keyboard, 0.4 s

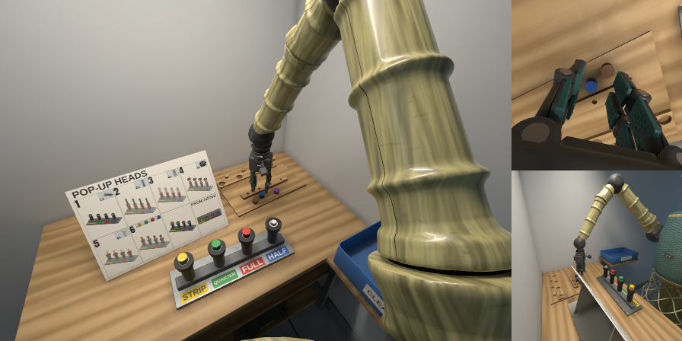R 19 602 655, 0 100 -1, -98 0 19, 38. Base. Camera 712, 0 63 78, 100 0 0

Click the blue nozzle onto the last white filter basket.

> d7 f39 w32 e6
